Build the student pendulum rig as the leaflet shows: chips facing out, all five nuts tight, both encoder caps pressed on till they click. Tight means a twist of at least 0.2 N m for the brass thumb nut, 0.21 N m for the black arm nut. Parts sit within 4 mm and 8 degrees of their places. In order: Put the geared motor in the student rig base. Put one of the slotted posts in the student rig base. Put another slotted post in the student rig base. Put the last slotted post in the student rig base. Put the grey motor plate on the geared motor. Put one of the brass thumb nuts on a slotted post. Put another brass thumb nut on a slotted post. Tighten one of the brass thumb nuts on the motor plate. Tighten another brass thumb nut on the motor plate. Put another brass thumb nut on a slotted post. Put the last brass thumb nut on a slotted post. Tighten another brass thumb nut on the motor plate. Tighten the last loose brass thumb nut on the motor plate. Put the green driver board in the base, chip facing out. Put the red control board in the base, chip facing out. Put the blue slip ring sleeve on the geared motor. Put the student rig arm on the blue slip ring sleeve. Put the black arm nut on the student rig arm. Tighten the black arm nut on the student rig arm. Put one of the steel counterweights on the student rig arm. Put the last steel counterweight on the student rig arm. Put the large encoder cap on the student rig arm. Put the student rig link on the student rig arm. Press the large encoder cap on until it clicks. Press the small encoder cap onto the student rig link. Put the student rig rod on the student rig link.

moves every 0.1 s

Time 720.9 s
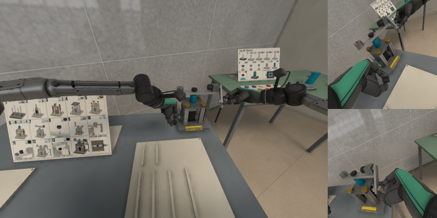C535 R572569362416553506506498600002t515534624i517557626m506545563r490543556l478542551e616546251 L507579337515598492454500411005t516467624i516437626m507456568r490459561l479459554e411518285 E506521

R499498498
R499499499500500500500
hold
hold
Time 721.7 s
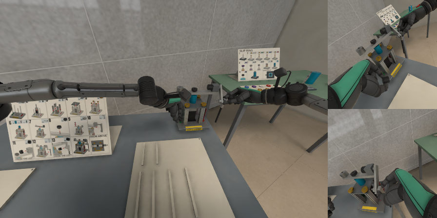C535 R572569362416553506507498600002t515534624i517557626m506545563r490543556l478542551e616545251 L515577341526597502459513410006t515468624i515439625m507456568r490459561l479459554e413519286 E506521

L530489514513494487500
L532488514513494486500
L532488513513494486500t500495499e517516510
L532488514513494486500t500494499e519519510
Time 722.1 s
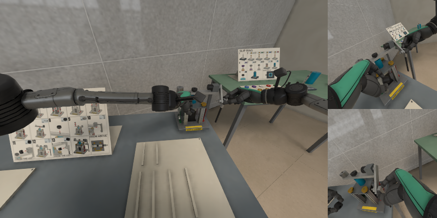C535 R572569362416553506506498600002t515534624i517557626m506545563r490543556l478542551e616545251 L529572347542588522471536411006t515468624i515439625m507456568r490459561l479459554e419525290 E506521

L532489514514494486500i501505499m500500499r499500499e521524510
L531490514514494486500t501493499i501506499l500500499e523528509
L532490514513494486500m500500498r500499498e527529508
L532490515513494486500e532528507
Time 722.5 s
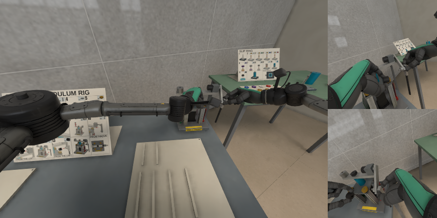C535 R572569362416553506506498600002t515534624i517557626m506545563r490543556l478542551e616545251 L543567355555572541488556418005t515467625i516438625m507456567r490458559l478459554e429535294 E506521

L532493515513494486500e534529505
L531497515512494487500e535528502
L523508513509496491500
L514518509505498496500
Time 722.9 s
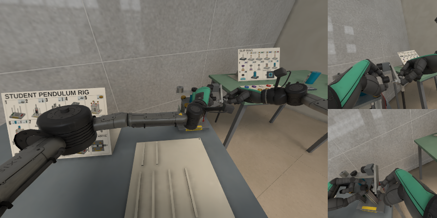C535 R572569362416553506506498600002t515534624i517557626m506545563r490543556l478542551e616545251 L555567361562557554502568427005t515467625i516438625m507456566r490458559l478459553e442545295 E506521

L506516505
Lt500495498i500505498
Lt500496499i500504499
Lm500500501r500501501l501500501
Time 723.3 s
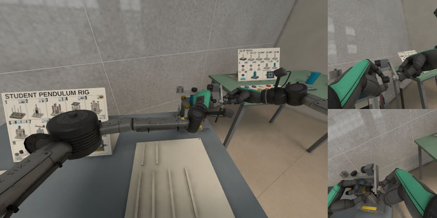C535 R572569362416553506506498600002t515534624i517557626m506545563r490543556l478542551e616545251 L556570362562556555502569427005t515467625i515438625m507456566r490458559l478459553e445549295 E506521

hold
Lm500500502
hold
L499499500
hold
Rt502513496i501486495
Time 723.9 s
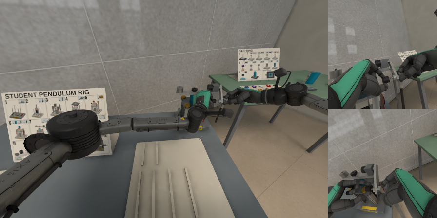C535 R572569362416553506506498600002t515534624i517557626m506545563r490543556l478542551e616545251 L556570362562556555502569427005t515467625i515438626m507456568r490459560l479460554e445549295 E506521

hold
hold
hold
L500498498500501501500
L501497497500502503500
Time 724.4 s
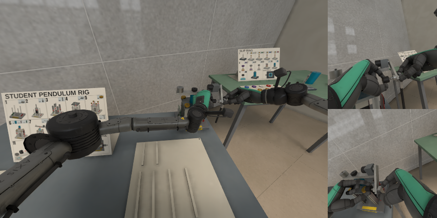C535 R572569362416553506506498600002t515534624i516557626m506545563r490543556l478542551e616545251 L556570361562556555502569427005t515467625i515438626m507456568r490459560l479460554e445549295 E506521

L501496497500503504500
L501497498500503503500
hold
hold
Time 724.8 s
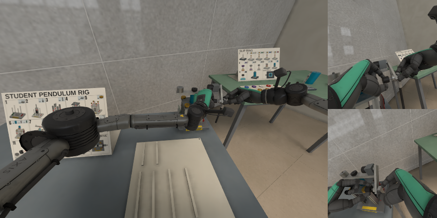C535 R572569362416553506506498600002t515534624i516557626m506545563r490543556l478542551e616545251 L557569361561559553496569427005t515467625i515438626m507456568r490459560l479460554e444547295 E506521

hold
L500499500
hold
L501500500
L502500500
hold
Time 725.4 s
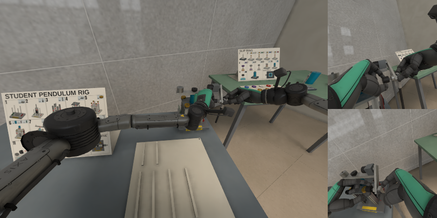C535 R572569362416553506506498600002t515534624i516557626m506545563r490543556l478542551e616545251 L557569361561559553496569427005t515467625i515438626m507456568r490459560l479460554e445547295 E506521

L501499499
L501499499
hold
hold
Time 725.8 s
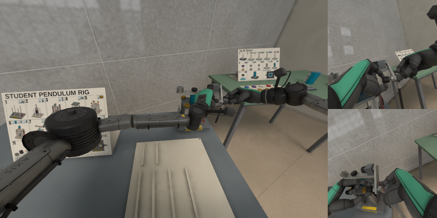C535 R572569362416553506506498600002t515534624i516557626m506545563r490543556l478542551e616545251 L558569361561559553496569427005t515467625i515438626m507456568r490459560l479460554e446547295 E506521

L500500500
hold
hold
L501499499
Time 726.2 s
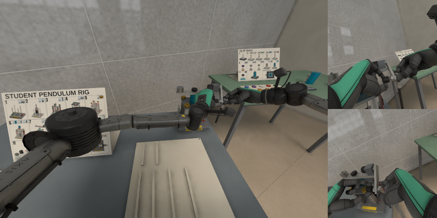C535 R572569362416553506506498600002t515534624i516557626m506545563r490543556l478542551e616545251 L558570361561559553496569427005t515467625i515438626m507456568r490459560l479460554e446547295 E506521

L502499499
L502499500
L502500500
L502500499
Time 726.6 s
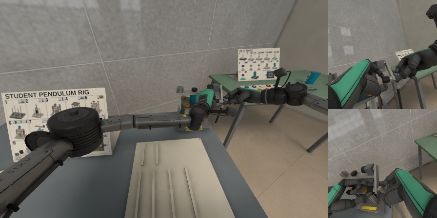C535 R572569362416553506506498600002t515534624i516557626m506545563r490543556l478542551e616545251 L559570361561559553496569427005t515467625i515438626m507456568r490459560l479460554e447547295 E506521

L502499499
L502499499
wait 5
L501499499
hold
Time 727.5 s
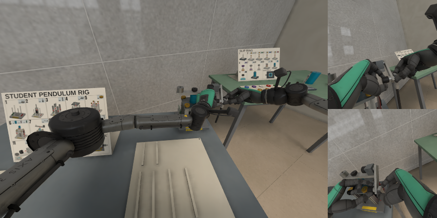C535 R572569362416553506506498600002t515534624i516557626m506545563r490543556l478542551e616545251 L560569361561559553496569427005t514467625i515438626m507456568r490459560l479460554e448547295 E506521

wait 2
Lt501498499i500502499
Lt501500500i500501500
L500500499t500501500i500499500
Lt500502500i500498500e501496500
Lt500503500i500498500
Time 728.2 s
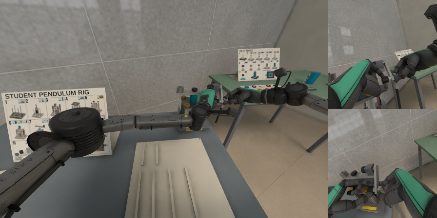C535 R572569362416553506506498600002t515534624i516557626m506545563r490543556l478542551e616545251 L560570361561559553496569427008t514468625i515436626m507456568r490459560l479460554e448547295 E506521

Lt500503500i500498500
Lt501507500i500494500m500500502r500500502l500500502
L499499500
Li500497500m500500502l500500503
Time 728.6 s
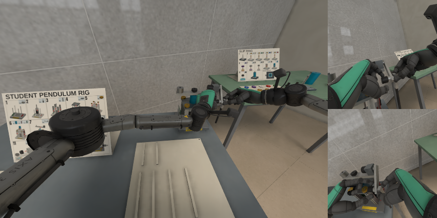C535 R572569362416553506506498600002t515534624i516557626m506545563r490543556l478542551e616546251 L560570361561559553496569427016t515475625i515431626m507456570r490459561l479460556e448547295 E506521

Lm499500502r500500502
Lm499500502
Lm500500502r500500502l500501501
Lm500500502r500500502
Ll500501501
L496496497m500500502r500500502l500500501
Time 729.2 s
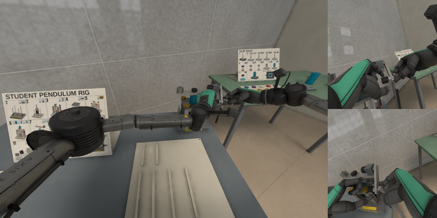C535 R572569362416553506506498600002t515534624i516557626m506545563r490543556l478542551e616546251 L560570361561559553496569427018t515476624i515430626m506456573r490459565l479461558e448547295 E506521

L491491492r500501501l500500501
L485483487
L480477483
L479474481e474483500
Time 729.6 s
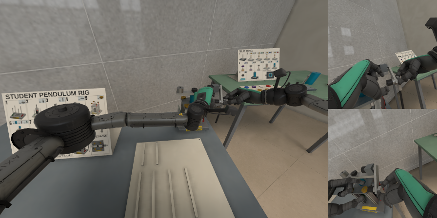C535 R572569362415553506506498600002t515534624i516557626m506545563r490543556l478542551e616546251 L554564356561559553496569427018t515476624i515430626m506456574r490460566l478461559e440544295 E506521

L480475483
L486482488500500501500
L494491494
hold
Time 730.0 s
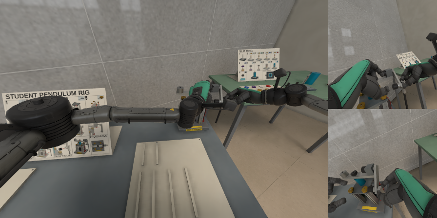C535 R572569362416553506506498600002t515534624i516557626m506545563r490543556l478542551e616546251 L549556351561559553496569428018t515476624i515430626m506456574r490460566l478461559e434539295 E506521

L500500500
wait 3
L499500500
hold
L499499500
hold
hold
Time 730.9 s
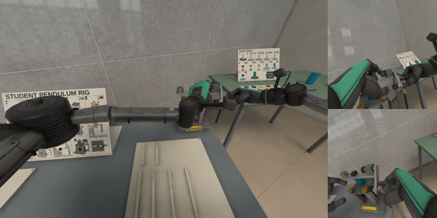C535 R572569362416553506506498600002t515534624i516557626m506545563r490543556l478542551e616546251 L548556351561559553496569428018t515476624i515430626m506456574r490460566l478461559e433539295 E506521

R499502502
R499504505
R499506509
R499507512
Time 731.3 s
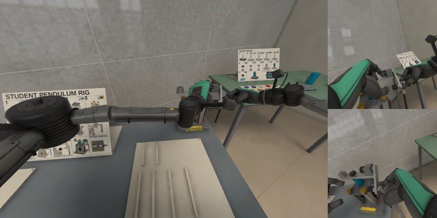C535 R572570364416553506506498600002t515534624i516557626m506545563r490543556l478542551e614546253 L548556351561559553496569428018t515476624i515430626m506456574r490460566l478461559e433539295 E506521

R500507514
R499506515
R499505516
R499503515
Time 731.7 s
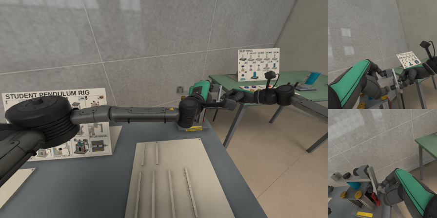C535 R572573371415553506506499600002t515534624i516557626m506545563r490543556l478542551e609548260 L548556351561559553496569428018t515476624i515430626m506456574r490460566l478461559e433539295 E506521

R499501512
R500500509
R499500505
R499499502
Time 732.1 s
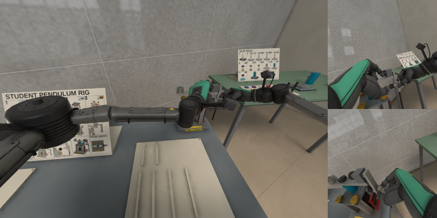C535 R573574374415553506506499600002t515534624i516557626m506545563r490543556l478542551e605548264 L548556351561559553496569428018t515476624i515430626m506456574r490460566l478461559e433539295 E506521

hold
hold
hold
hold
Re498508500
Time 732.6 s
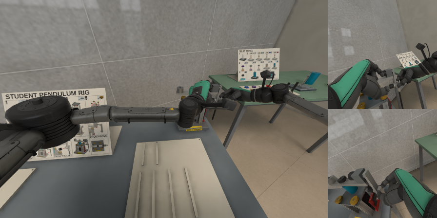C535 R573574375416553506506499600002t515534624i516557626m506545563r490543556l478542551e605548264 L548556351561559553496569428018t515476624i515430626m506456574r490460566l478461559e433539295 E506521

Re496514501
Re495516501
Re494514501
R499499500e493514502
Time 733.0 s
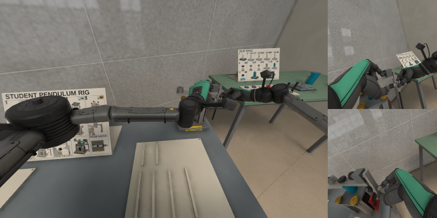C535 R572574375416553506506499600002t515534624i516557626m506545563r490543556l478542551e603554264 L548556351561559553496569428018t515476624i515430626m506456574r490460566l478461559e433539295 E506521

Re492514502
Re491514503
Re491513503
Re489512503
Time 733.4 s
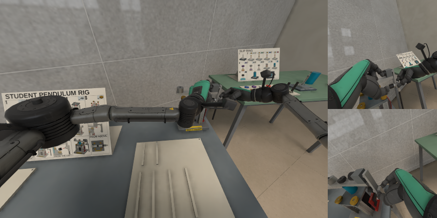C535 R573574375415553506507499600002t515534624i516557626m506545563r490543556l478542551e599560265 L548556351561559553496569428018t515476624i515430626m506456574r490460566l478461559e433539295 E506521

R500499500
Re495504502
hold
hold
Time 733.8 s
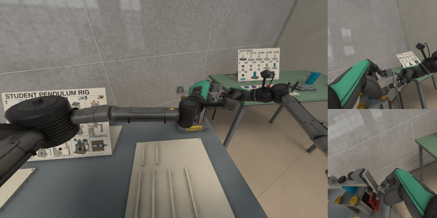C535 R573574375415553506506499600002t515534624i516557626m506545563r490543556l478542551e597562266 L548556351561559553496569427018t515476624i515430626m506456574r490460566l478461559e433539295 E506521

hold
Rt501511496i502487495 L496488500498500500500
Rt500505499i501494498 L491476502495500501500e491482498
Rt501500500i500501500 L482472505491500502500e484473496
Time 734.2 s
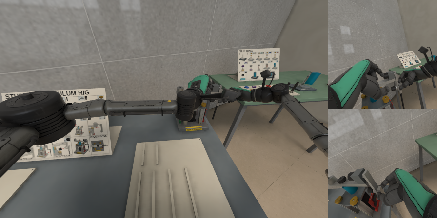C535 R573574375415553506506499600004t515532624i516557626m506545563r490543556l478542551e597562266 L546550352560562550495565424018t515476624i515430626m506456574r490460566l478461559e432536295 E506521

R500499499t501499500 L474476506486501503500e477470493
R506499499t501499500i500502500 L468484507483501503500
R515497499t500498500i499502500 L467490508482501503500
R523495496t500497500i499504500 L467496509482501504500
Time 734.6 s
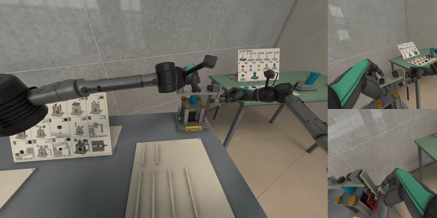C535 R577573375415553506506499600007t515531624i515560626m506545563r490543556l478542551e597561266 L533545355558575532492545411018t515476624i515430626m506456574r490460566l478461559e422526292 E506521

R527494492500501500500t500498500m500500502r500499502l500499501 L467497509482501504500
R522493488500507500500t500494500i500508500m500498506r500498504l500498504 L467500508481500504500e484487491
R513493487500513500500t500489500i500512500m500499504r500499503l500499504 L467505508481500504500e487489492
R502495488500516500500t500484500i500515499m500499506r501497504 L467515508482501504500
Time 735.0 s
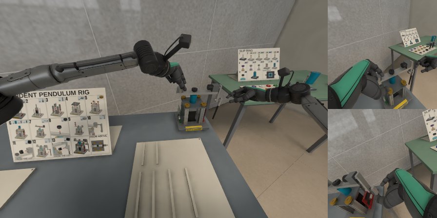C535 R585570370417553517519499598020t515522625i515571626m506544567r490541560l478540555e604563259 L518547357553584511490519402018t515476624i515430626m506456574r490460566l478461559e415520288 E506521

R494496491500517500500t500482500i500517499m500500505r501498504l501498503 L469526508483501503500
R490499493500518501500t500487500i500513500m500500506l501498503 L476540506486500503500
R490499494500518501500t500494500i500508500r500500502l501499503 L485548504491500502500
R491499494500518501500r500500502 L492551502495500501500e496518501
